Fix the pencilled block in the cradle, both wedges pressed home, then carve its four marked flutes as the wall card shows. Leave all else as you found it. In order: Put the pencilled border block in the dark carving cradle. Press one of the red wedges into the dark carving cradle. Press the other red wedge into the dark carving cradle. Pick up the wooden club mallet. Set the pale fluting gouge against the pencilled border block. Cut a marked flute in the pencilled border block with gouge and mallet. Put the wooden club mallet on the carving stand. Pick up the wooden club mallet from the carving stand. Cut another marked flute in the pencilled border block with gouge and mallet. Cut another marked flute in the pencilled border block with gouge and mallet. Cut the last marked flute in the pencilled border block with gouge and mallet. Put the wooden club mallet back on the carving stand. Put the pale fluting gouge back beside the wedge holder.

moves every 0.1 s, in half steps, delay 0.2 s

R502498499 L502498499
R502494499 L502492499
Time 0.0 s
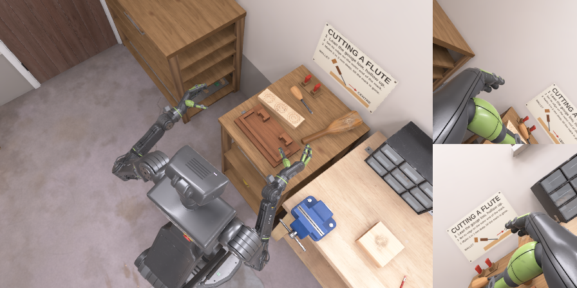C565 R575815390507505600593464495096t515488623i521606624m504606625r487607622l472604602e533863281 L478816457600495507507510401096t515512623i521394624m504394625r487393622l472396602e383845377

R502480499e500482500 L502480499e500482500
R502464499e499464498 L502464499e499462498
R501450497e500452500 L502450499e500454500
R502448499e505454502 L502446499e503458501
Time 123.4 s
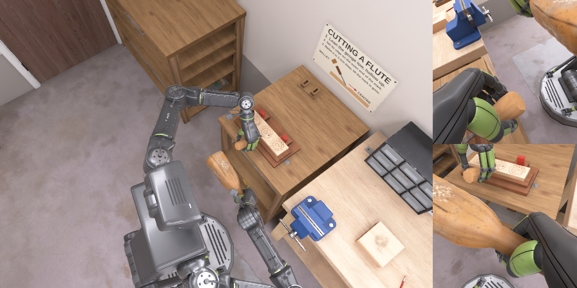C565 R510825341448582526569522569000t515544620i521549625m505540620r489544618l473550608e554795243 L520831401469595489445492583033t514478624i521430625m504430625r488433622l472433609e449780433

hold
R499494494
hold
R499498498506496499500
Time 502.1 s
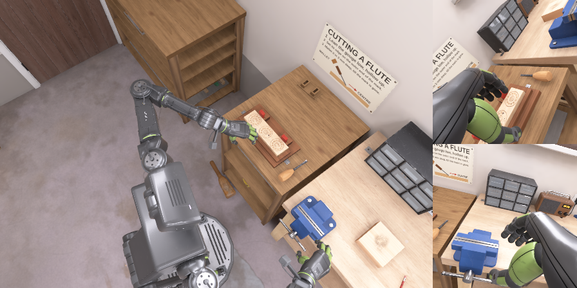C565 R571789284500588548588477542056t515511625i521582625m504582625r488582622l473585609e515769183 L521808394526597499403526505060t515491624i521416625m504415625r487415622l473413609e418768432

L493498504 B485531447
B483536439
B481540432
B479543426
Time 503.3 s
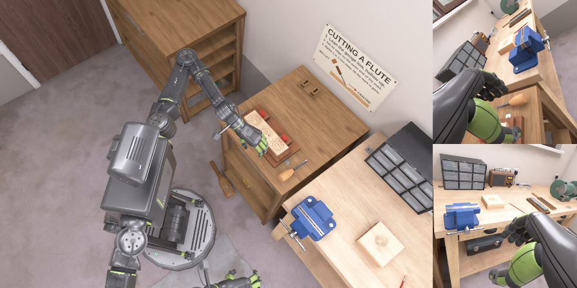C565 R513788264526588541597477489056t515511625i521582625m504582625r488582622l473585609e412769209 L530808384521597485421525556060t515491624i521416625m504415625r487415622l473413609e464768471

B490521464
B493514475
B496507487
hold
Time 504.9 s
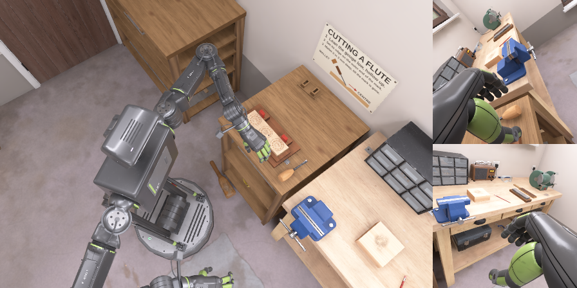C565 R495789265532588536593477473056t515511625i521582625m504582625r488582622l473585609e386769227 L532808379517597482432525569060t515491624i521416625m504415625r487415622l473413609e482768477

L494498480495504503500
L493498479493506504500e514506492
Re502506499 L491496475493506504500e514510492
Re502502499 L489496472490506503500e516510491
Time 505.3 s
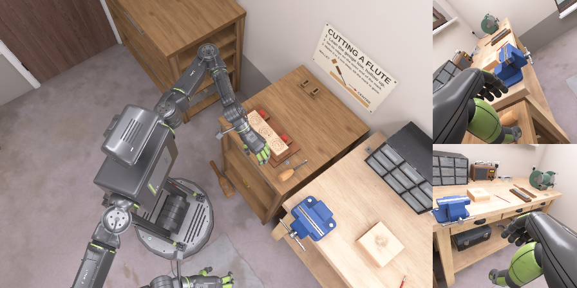C565 R495789265532588536593477473056t515511625i521582625m504582625r488582622l473585609e386769227 L531808375516596478434527570060t515491624i521416625m504415625r487415622l473413609e484767476

Re500496500 L487494468488506504500e518508491
Re500496500 L486494466487508505500e517510489
Re500496500 L485494465486508508500e518514488
L484494461486508508500e518518488
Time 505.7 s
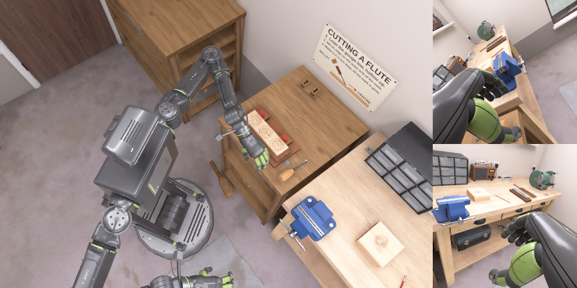C565 R495789265532588536593477473056t515511625i521582625m504582625r488582622l473585609e386769227 L529808369512595471436530571060t515491624i521416625m504415625r487415622l473413609e487769474

L483492459484508509500e521518484
L483490459481508508500e517522486
L480488459478508510500e514532488
L478486460477508512500e513536486
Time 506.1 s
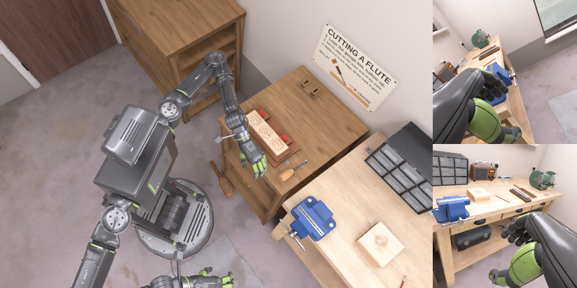C565 R495789265532588536593477473056t515511625i521582625m504582625r488582622l473585609e386768227 L525806360504592461439533572060t515491624i521416625m504415625r487415622l473413609e491773471

L479484461475506513500e512534484
L482482462475504513500e510540485
L482480467472504515500e505546484
L484478470470504516500e500548487
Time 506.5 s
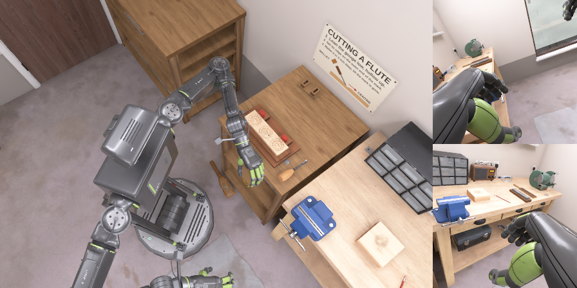C565 R495789265532588536593477473056t515511625i521582625m504582625r488582622l473585609e386768227 L521803350494584446439540569060t515491624i521416625m504415625r487415622l473413609e494780468

L489476476471500518500e496550488
L495474482469498519500e490554490
L499472489467496520500e484558491
L504472495466494521500e476560490
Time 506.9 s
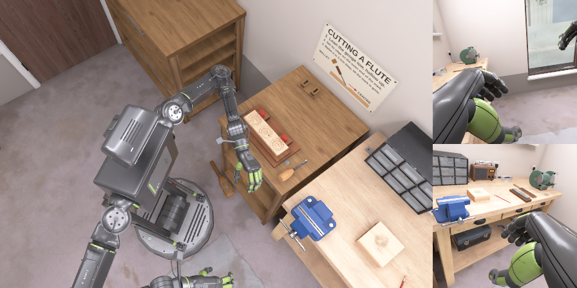C565 R495789265532588536593477473056t515511625i521582625m504582625r488582622l473585609e386768227 L518798343483570430435546561060t515491624i521416625m504415625r487415622l473413609e495790465

L512474505466490521500e468560492
L517478516466488521500e461558496
L523482526466486521500e455556497
L532486538466482521500e446556497
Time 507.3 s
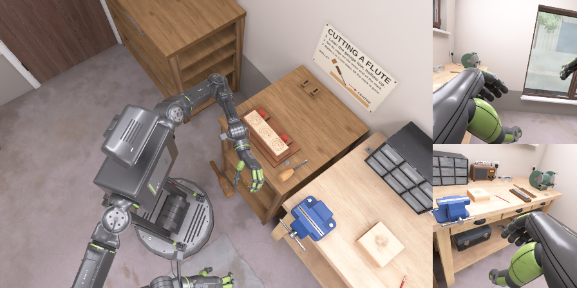C565 R495789265532588536593477473056t515511625i521582625m504582625r488582622l473585609e386768227 L519792341478547415425548546060t515491624i521416625m504415625r487415622l473413609e490802463

L537492548468478522500e438552499
L539498561470476521500e432548500
L541504571470474521500e427542503
L539512581472472520500e422536503
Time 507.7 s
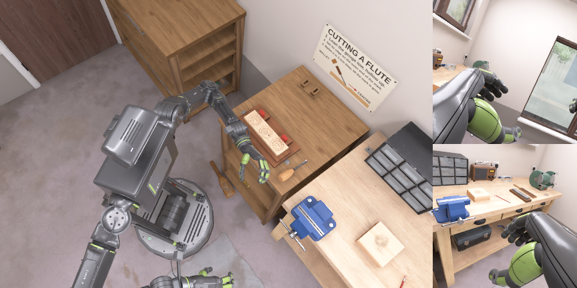C565 R495789265532588536593477473056t515511625i521582625m504582625r488582622l473585609e386768227 L526788347484522404414544524060t515491624i521416625m504415625r487415622l473413609e479814463

L539520593475470518500e416530504
L534524602478468519500e412522504
L522526604478470523500
L500526598478476530500
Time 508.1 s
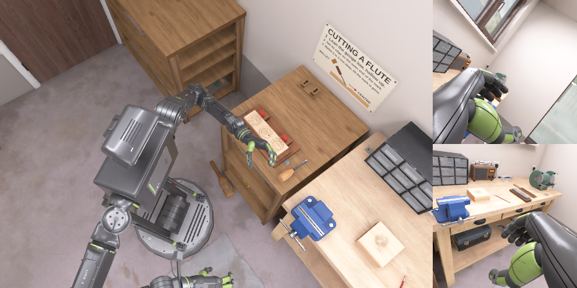C565 R495789265532588536593477473056t515511625i521582625m504582625r488582622l473585609e386768227 L535789364503501400406533498060t515491624i521416625m504415625r487415622l473413609e462821464

L474520582473486542500e396510492
L450516568469494553500e392502490
L439516560472496558500e390494486
L445520562487490548500e395488482
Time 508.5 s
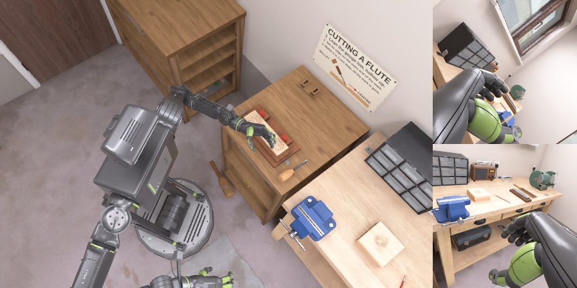C565 R495789265532588536593477473056t515511625i521582625m504582625r488582622l473585609e386768227 L537794385522487403403508477060t515491624i521416625m504415625r487415622l473413609e442823465

L462526577510482531500e408482481
L481536599536474512500e423480480
L489542619556470502500e432480480
L490542633567470498500e439480480
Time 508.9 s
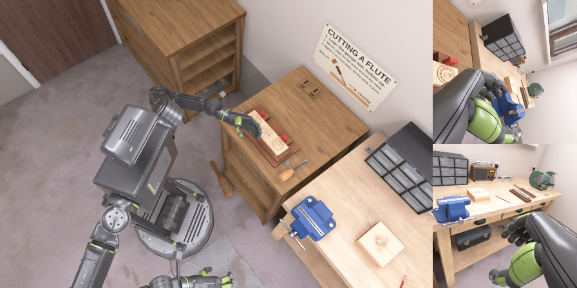C565 R495788265532588536593477473056t515511625i521582625m504582625r488582622l473585609e386768227 L527799400535489407409474468060t515491624i521416625m504415625r487415622l473413609e419821461

L482538639570472499500e446480479
L470532639570474503500e447480478
L459526635567474507500e451480476
L452520630563476511500e455478476
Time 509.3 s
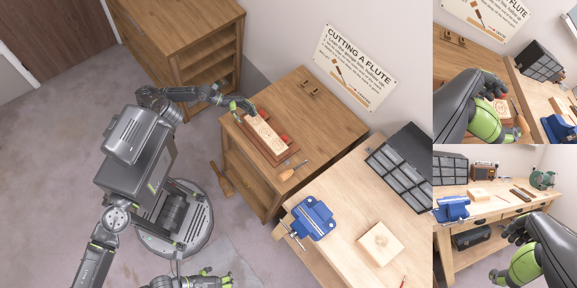C565 R495789265532588536593477473056t515511625i521582625m504582625r488582622l473585609e386768227 L525809428555529421419495442060t515491624i521416625m504415625r487415622l473413609e406816457

L445514625560480515500e458478477
L440506616557482517500e462478480
L436500605551482518500e466478480
L435494594545484521500e469478480
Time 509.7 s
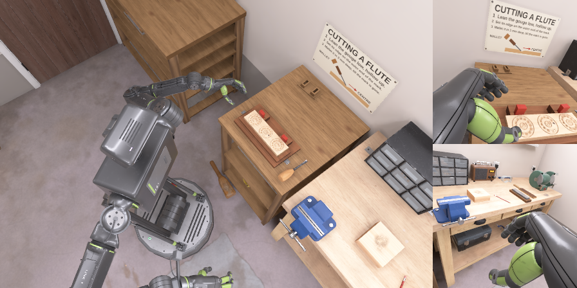C565 R495788265532588536593477473056t515511625i521582625m504582625r488582622l473585609e386768227 L515815458562563454429520432060t515491624i521416625m504415625r487415622l473413609e395810453

L436490587541486521500e473478483
L439488576537486519500e475480484
L442486565533488519500e478484485
L448484555527490517500e483484486
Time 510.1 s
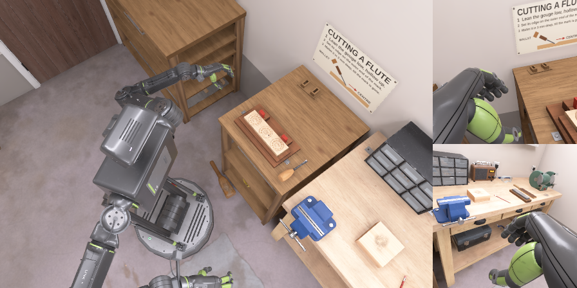C565 R495788265532588536593477473056t515511625i521582625m504582625r488582622l473585609e386768227 L501815481556582487434534434060t515491624i521416625m504415625r487415622l473413609e388805449

L456484544522492515500e485486490
L463486536518492513500e488488491
L471488527515494510500e492492493
L479490520511496508500e493494495
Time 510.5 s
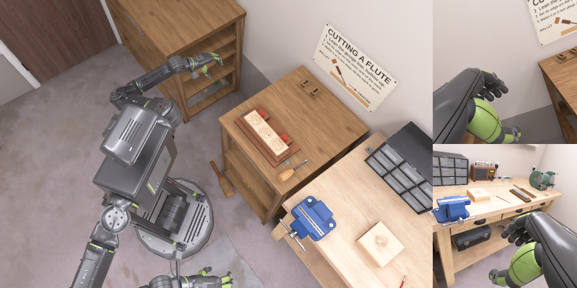C565 R495788265532588536593477473056t515511625i521582625m504582625r488582622l473585609e386768227 L489812494545589509434540437060t515491624i521416625m504415625r487415622l473413609e384802446

L489494513
L496496505
L501498502501500502500
hold
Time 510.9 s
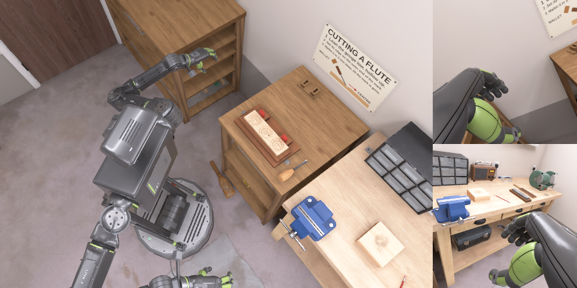C565 R495789265532588536593477473056t515511625i521582625m504582625r488582622l473585609e386769227 L484810499540590518434542438060t515491624i521416625m504415625r487415622l473413609e383800445

hold
hold
hold
L504500498
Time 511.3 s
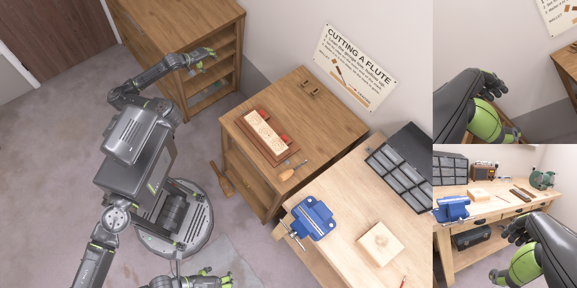C565 R495788265532588536593477473056t515511625i521582625m504582625r488582622l473585609e386769227 L483810499540590518434542438060t515491624i521416625m504415625r487415622l473413609e383800445

L505500497
hold
hold
hold
L499512498498500501500e506524490
